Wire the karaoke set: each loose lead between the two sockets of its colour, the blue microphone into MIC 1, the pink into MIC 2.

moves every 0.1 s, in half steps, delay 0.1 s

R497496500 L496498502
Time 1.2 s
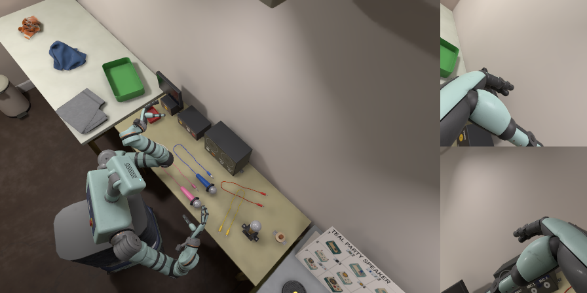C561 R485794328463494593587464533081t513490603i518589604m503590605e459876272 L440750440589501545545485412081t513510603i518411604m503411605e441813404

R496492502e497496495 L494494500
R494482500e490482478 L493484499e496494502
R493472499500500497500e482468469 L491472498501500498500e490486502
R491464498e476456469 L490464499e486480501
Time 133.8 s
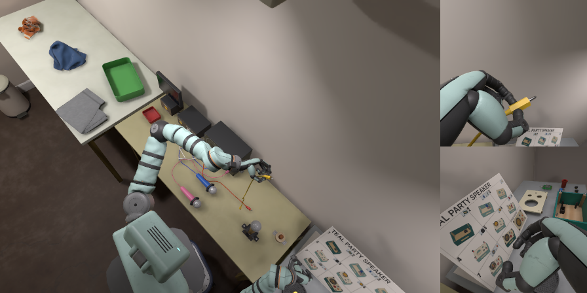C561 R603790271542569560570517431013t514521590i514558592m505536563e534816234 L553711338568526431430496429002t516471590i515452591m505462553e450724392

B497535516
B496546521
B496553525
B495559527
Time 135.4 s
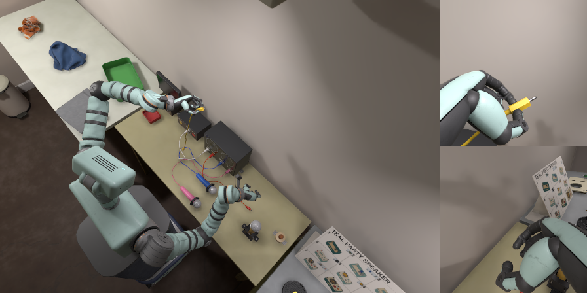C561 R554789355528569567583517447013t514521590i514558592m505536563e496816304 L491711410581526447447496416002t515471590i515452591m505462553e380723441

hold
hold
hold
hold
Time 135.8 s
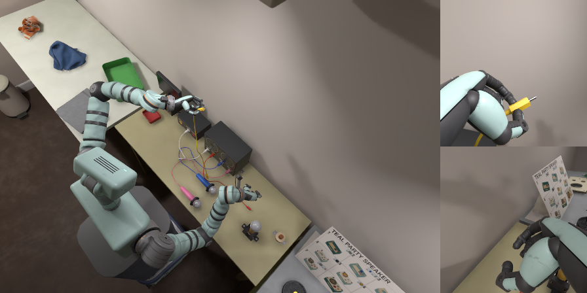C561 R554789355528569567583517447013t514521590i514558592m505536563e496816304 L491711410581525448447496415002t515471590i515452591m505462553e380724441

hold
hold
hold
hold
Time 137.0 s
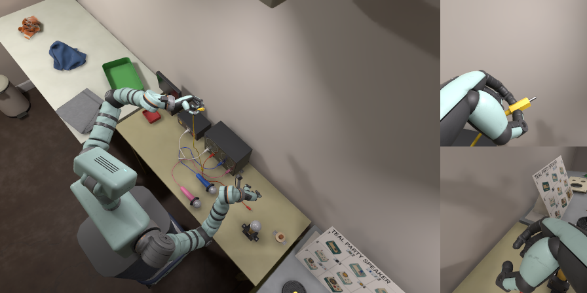C561 R555789355528569567583517447013t514521590i514558592m505536563e496816304 L491711410581526447447496416002t515472591i515452591m505462553e391741444

L475496505500502500500
L467498511502504501500
L460498516502504501500
L454496521503504500500e455512507
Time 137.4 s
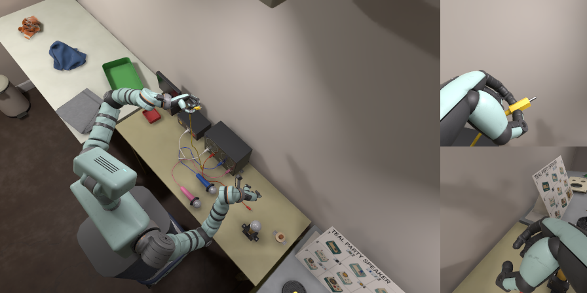C561 R554789355528569567583517448013t514521590i514558592m505536563e496816304 L487711412580526447446496416002t515472591i515452591m505462553e386742445

L445498524503504503500e445514506
L436498527503506503500
L427496530503506503500t502491495i502509495
L422498534503506503500t502489494i502510494
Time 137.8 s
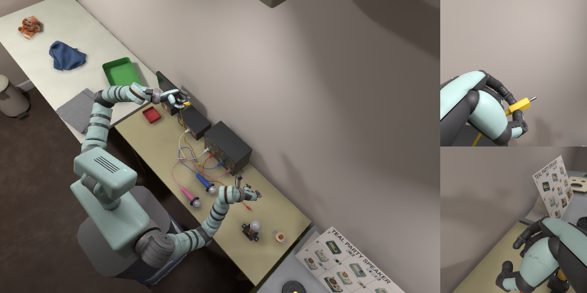C561 R555789355528569567583517448013t514521590i514558592m505536563e496816304 L475711418578528444443497418002t515472591i515452591m505462553e373744446

L415498538503508503500t502487493i502511493
L410498542503508503500t502486493i502513492e412514483
L408498540505508504500t502485492i502514491e422522481
L408498540505508504500t503484491i501515490e433524480
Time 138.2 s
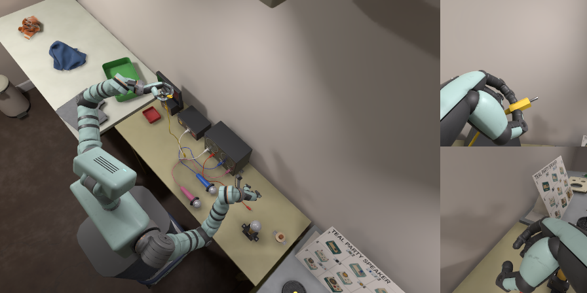C561 R554789355528569567583517448013t514521590i514558592m505536563e496816304 L453711428574531441438498421001t514471590i518452591m505462553e349747442

Re502498501 L410502542505508504500e444532479
L409508543505506504500e457540482
L412520546503500505500e466548484
L416530547503496505500e473552485
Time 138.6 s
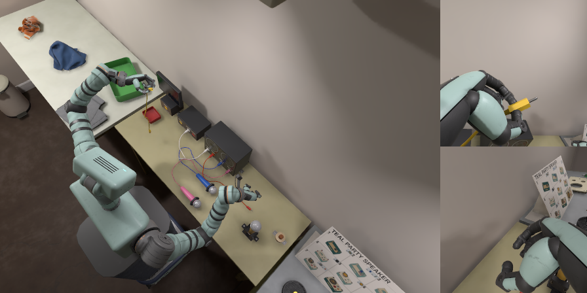C561 R554789355528569567583517448013t514521590i514558592m505536563e496816304 L435712436571534439435499424001t513471590i516452591m505462553e340753438

L423542548504492508500e473554482
L432554547502488510500e473556480
L441564545502484510500e477558478
L450572544502478510500e479560475
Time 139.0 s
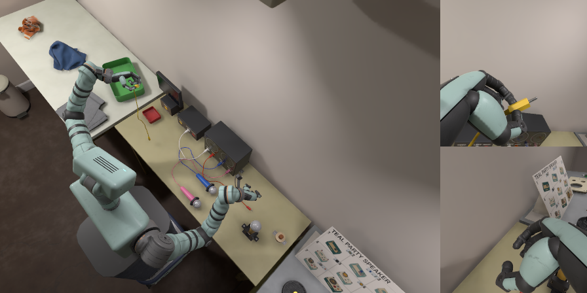C561 R554789355528569567583517448013t514521590i514558592m505536563e496816304 L417724448574540445441498419001t513471590i516452591m505462553e332769433

L460580542501474511500e475558468
L466586540501474511500e473554464
L473586538499472510500e480554465
L476586535498472512500e487556466
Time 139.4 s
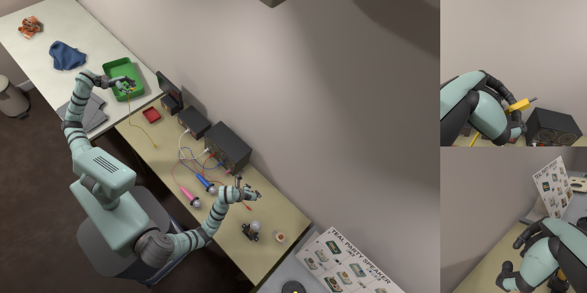C561 R554789355528569567583517448013t514521590i514558592m505536563e496816304 L409740458579545458455495411001t513471590i516452591m505462553e328779427

L476588535498472512500e493556465
L477588536498470509500e497554463
L479588534498470509500e500552463
L477586533497472510500e504550464
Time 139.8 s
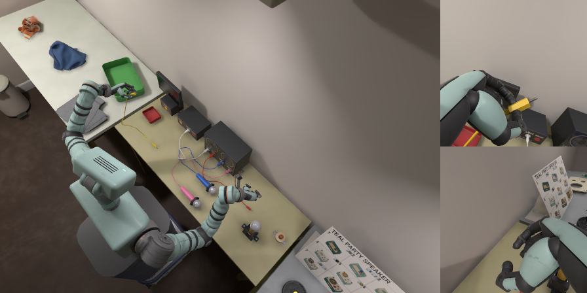C561 R554789355528569567583517448013t514521590i514558592m505536563e496816304 L404761467583550475477491403001t513471590i516452591m505462553e326792419

L479586534497472510500e510548467
L482586534497472510500e513546469
L484588534497472510500t505484492i503514491e517544470
L489588535495472509500e525542474
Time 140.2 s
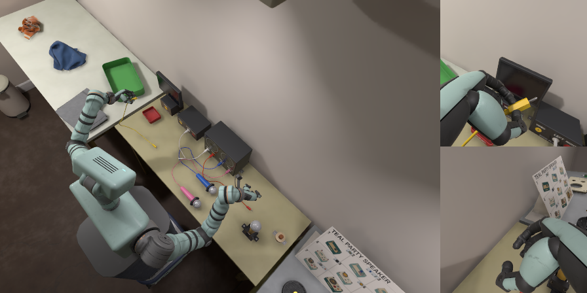C561 R554789355528569567583517447013t514521590i514558592m505536563e496816304 L399781476583555492498487401001t513471590i516452591m505462553e328803411

L493588536494472510500e531540479
L499586536495472512500e536536486
L506586536494472513500e542534491
L514588536494472513500
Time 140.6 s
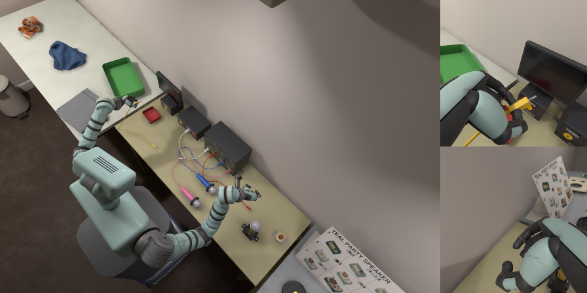C561 R554789355528569567583517447013t514521590i514558592m505536563e496816304 L397802485579561506520484403001t515471590i515452591m505462553e335812406

L523586535494474513500
L528584534493474515500
L536582535491474514500
L541580535491476514500
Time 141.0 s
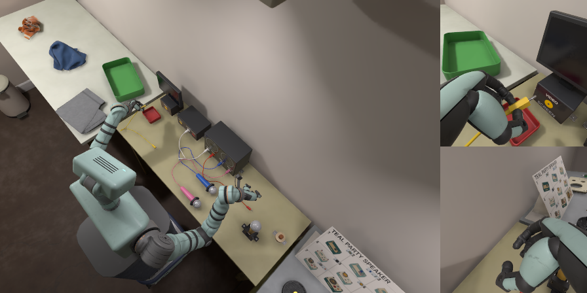C561 R554789355528569567583517447013t514521590i514558592m505536563e496816304 L401823494570569518541481411001t515471590i515452591m505462553e346818406

L544580535490478515500
L544576535488480514500
L543568533491482511500
L539560531492484509500
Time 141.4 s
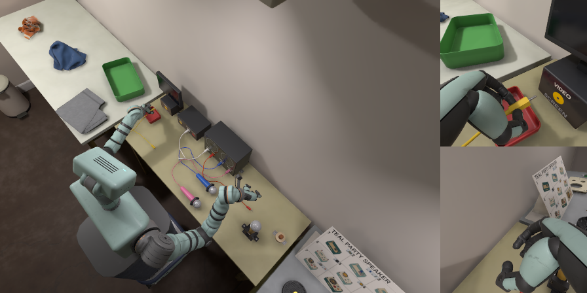C561 R554789355528569567583517447013t514521590i514558592m505536563e496816304 L410842502559578522557479420001t515471590i515452591m505462553e361820410

L535546527495488506500
L529532525497492503500
L523518519
L517508514
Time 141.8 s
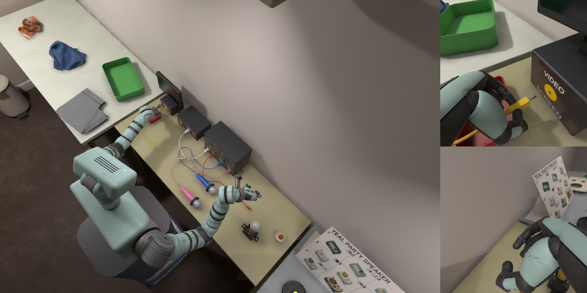C561 R554789355528569567583517447013t514521590i514558592m505536563e496816304 L419854509553582523565479427001t515471590i515452591m505462553e374816417

L508502506t503486493i503513492
Lt502491496i502509495m500500499
Lt502493497i501507496
hold
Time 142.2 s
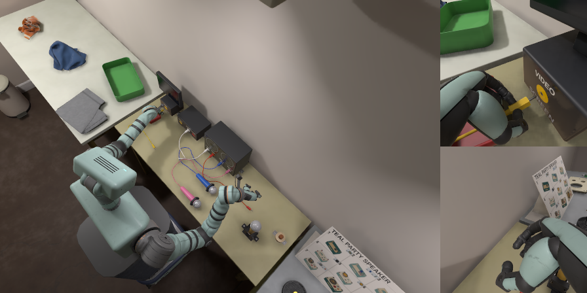C561 R554789355528569567583517447013t514521590i514558592m505536563e496816304 L420855511553582524565479427001t515471590i515452591m505462553e376816418

hold
hold
L501496498
hold
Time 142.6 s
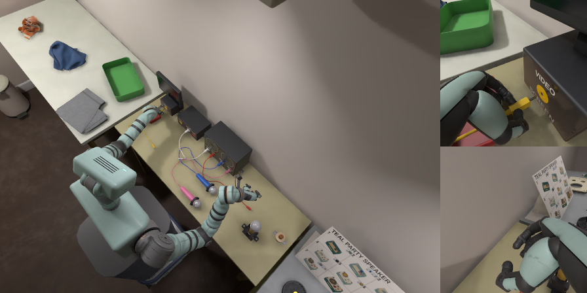C561 R554789355528569567583517447013t514521590i514558592m505536563e496816304 L420855511553582524565479427002t516471591i515452591m505462552e376816418

hold
hold
L502494501502504501500
L503492503502508501500
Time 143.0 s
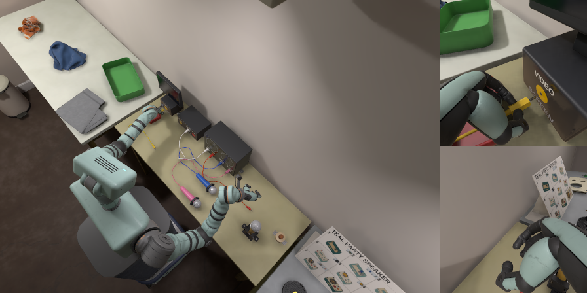C561 R554789355528569567583517447013t514521590i514558592m505536563e496816304 L420855511553582523565479427002t516471591i515452591m505462552e376815418

L503494503
L503494503
L503494503
L503496503
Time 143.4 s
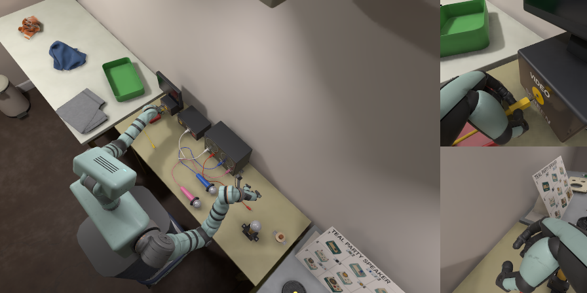C561 R554789355528569567583517447013t514521590i514558592m505536563e496816304 L421855512553582522563480425002t516471591i515452591m505462552e376814419

L503496503
L503494503
L505494504
L506494502
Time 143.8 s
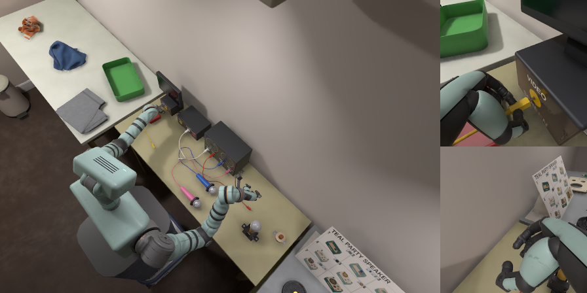C561 R554789355528569567583517447013t514521590i514558592m505536563e496816304 L422855513553582522563480425002t516471591i515452591m505462552e377814420

Lt501492496m500500501
Lt501490496i502509495
Lt501488495i502511494
Lt502487493i502512492
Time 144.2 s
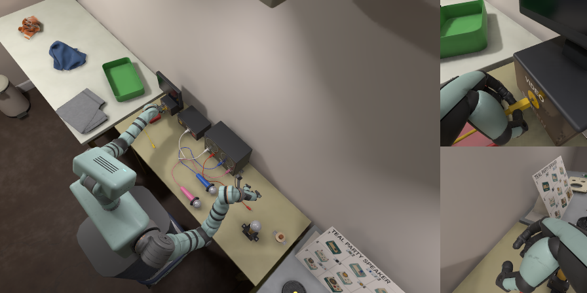C561 R554789355528569567583517447013t514521590i514558592m505536563e496816304 L422855514553582522563480425002t515471590i516452591m505462553e378813420

L501496498t503485492i502514491
Lt503484491i501516488
hold
L503494497t503489494i502512493m500500499
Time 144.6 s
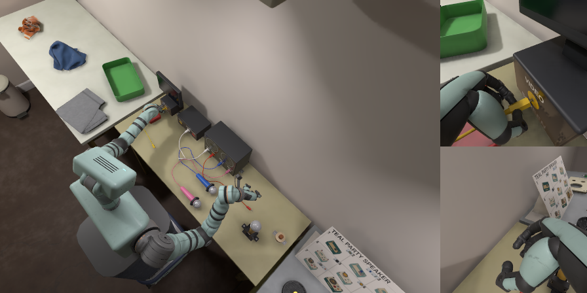C561 R554789355528569567583517447013t514521590i514558592m505536563e496816304 L423855514553582522563480425001t515471590i515452591m505462553e378813420

L506496500t502492496i502509495
L509496502t502490495i502510494
L510496503t502488494i503512493
L510496503t502486492i503514491
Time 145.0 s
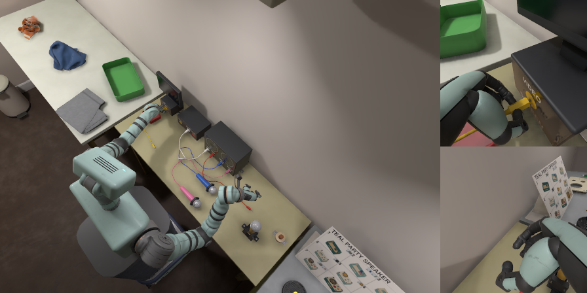C561 R554789355528569567583517448013t514521590i514558592m505536563e496816304 L423855514553582522563480425002t515471590i515452591m505462552e379813421

L513494503t503484491i504515490m500500501
L515494504t503482490i504517488
L515494504t504481489i505519487
L515494504
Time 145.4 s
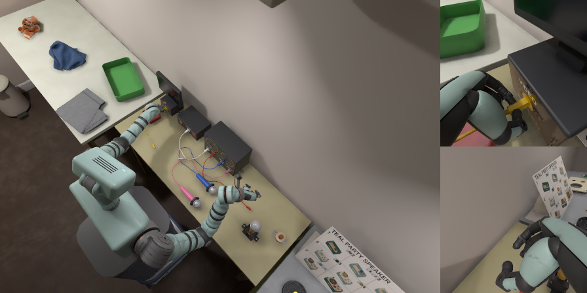C561 R554789355528569567583517448013t514521590i514558592m505536563e496816304 L424855515553582522563480425001t514471590i515451591m505462553e380812422

L515494504
L517494504501502498500t503481488i504519487
hold
hold
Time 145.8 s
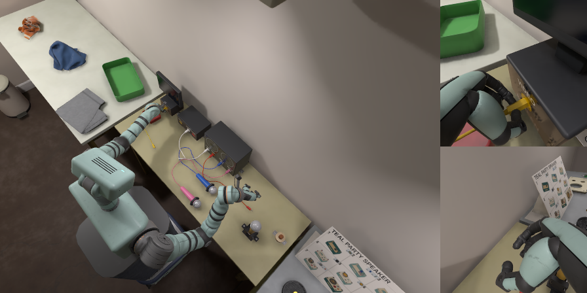C561 R554789355528569567583517448013t514521590i514558592m505536563e496816304 L425855515553582522563480425001t513470589i515451591m505462553e381811422

L508494499
L504494495
L500494494
L498494493
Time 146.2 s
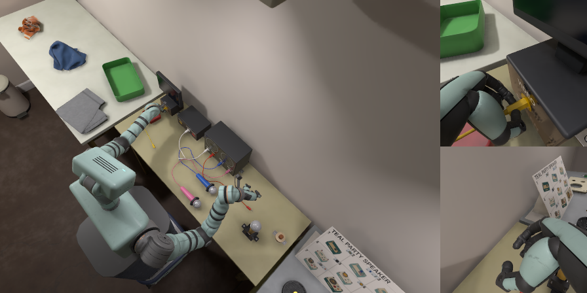C561 R554789355528569567583517447013t514521590i514558592m505536563e496816304 L425855515554581522563479425001t513470590i515451592m505462553e380811422

hold
hold
L504494495t503485491i503515490
L506494500t501495497i501506497
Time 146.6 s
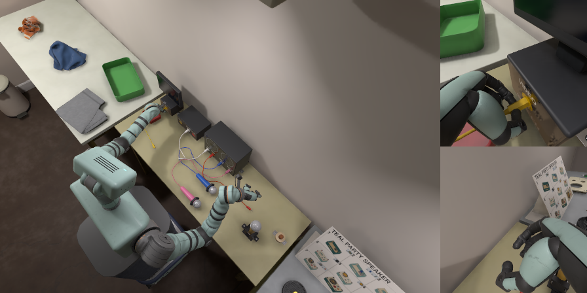C561 R554789355528569567583517447013t514521590i514558592m505536563e496816304 L424855515554581522562479425001t514470590i515451592m505462553e379812421

L506492500t500501500i500499500
L504490498t500501500e498494506
L503488497t500502500i500499500
L501486496t500503500i500499500
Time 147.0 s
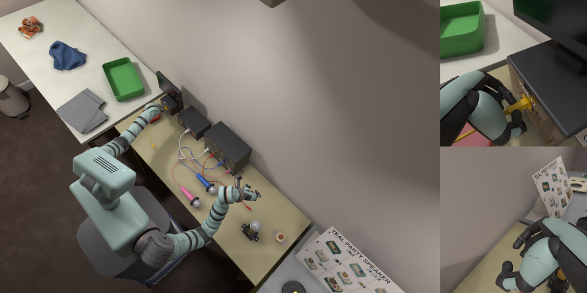C561 R554789355528569567583517447013t514521590i514558592m505536563e496816304 L424854515554581522562480425003t514471590i515449593m505462553e379811422

Lt500506500i500495499m500500501
Lt500507501i499493498m500501504
Lm500502506
Li499497500m500501506
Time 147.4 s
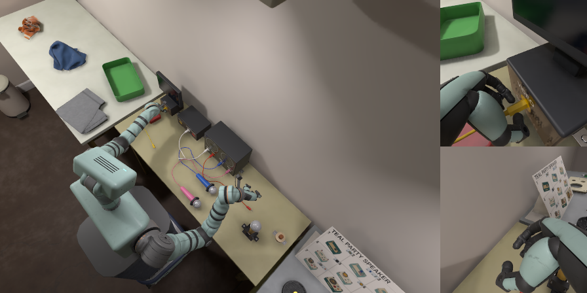C561 R554789355528569567583517447013t514521590i514558592m505536563e496816304 L425853515554581522562479424012t513477590i514443591m505463555e379812422

L498494499i500500501m500500505
L497484497t501500500m500500504
L494474495500502500500i500501500
L494466492503510500500
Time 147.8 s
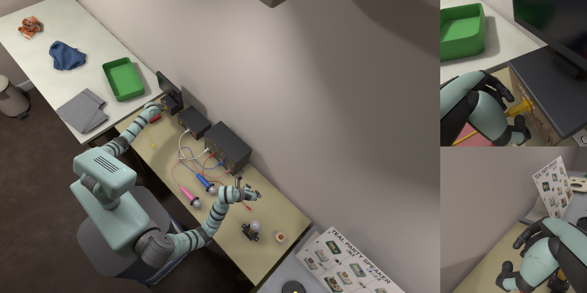C561 R554789355528569567583517447013t514521590i514558592m505536563e496816304 L424851515554581522562479424014t514479591i514442592m505464562e379812422

L491462489503518500500
L487464484503524500500
L487470478504530498500
L487480468504534498500
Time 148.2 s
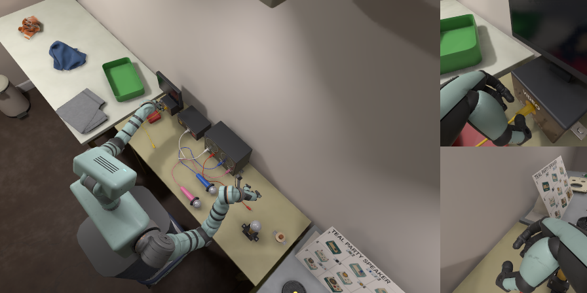C561 R554789355528569567583517448013t514521590i514558592m505536563e496816304 L422843511557581514547482414013t514479591i514442592m505464562e370813420

L487486460505536497500
L486492454504536495500
L486496452504538495500
L486500452504538495500
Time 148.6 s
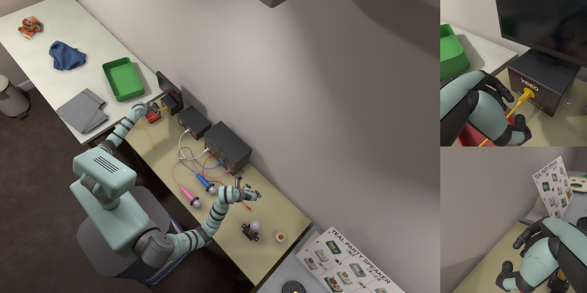C561 R554789355528569567583517448013t514521590i514558592m505536563e496816304 L420842503561580502525484404013t514479591i514442592m505464562e361815417

L484500450503536497500
L486500449501538496500
L486502449502538494500
L486504449502536494500
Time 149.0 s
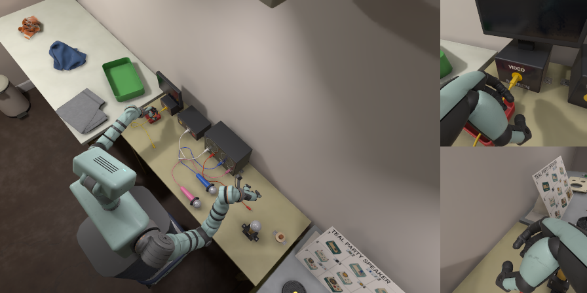C561 R554789355528569567583517447013t514521590i514558592m505536563e496816304 L417843492561578487496486401013t514479591i514442592m505464562e350815413

L486504449502536494500
L487504447501538496500
L487504447501538496500
L486506449501538496500
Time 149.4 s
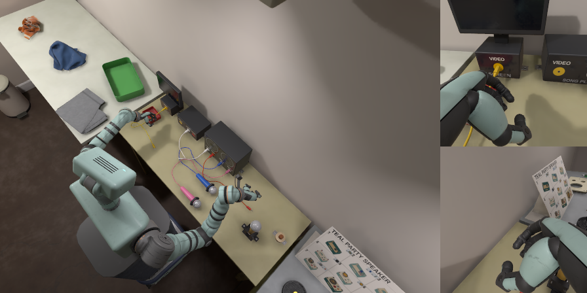C561 R554789355528569567583517447013t514521590i514558592m505536563e496816304 L414844480558576471468489406013t514479591i514442592m505464562e341814409

L486506449500538494500
L489506448500536494500
L490508450500536494500
L490510453500538494500
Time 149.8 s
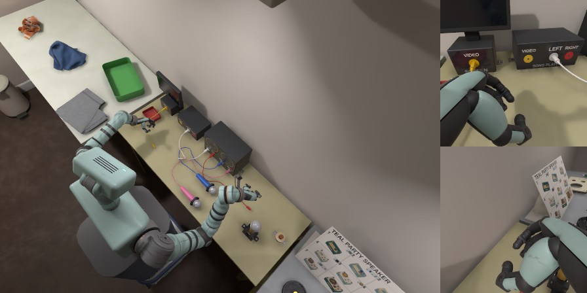C561 R554789355528569567583517447013t514521590i514558592m505536563e496816304 L411846468551575457443491418013t514479591i514442592m505464562e336813406

L492510454500536494500
L494512458500534494500
L496514468498530496500
L501518477497524497500
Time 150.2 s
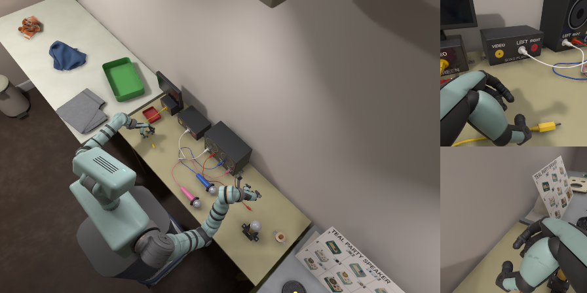C561 R554789355528569567583517447013t514521590i514558592m505536563e496816304 L409849459540573444423494437013t514479591i514442592m505464562e336813406

L504520485498520499500
L505516491500516497500
L502508494500510497500
L501502496500504500500
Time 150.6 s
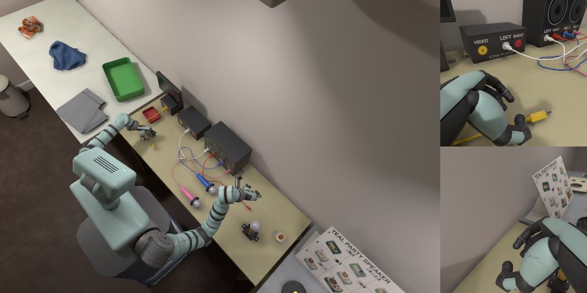C561 R554789355528569567583517447013t514521590i514558592m505536563e496816304 L409854456534571438415496448013t514479591i514442592m505464562e340813408

hold
hold
hold
L505502491
L511510481
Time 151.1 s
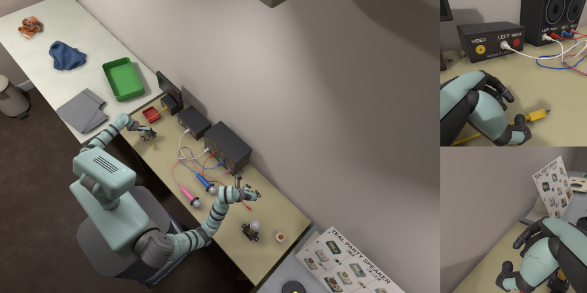C561 R554789355528569567583517447013t514521590i514558592m505536563e496816304 L409854456533571438414495449013t514479591i514442592m505464562e340813409

L515518473500502500500
L516522469
L515524473e514520480
L510524482
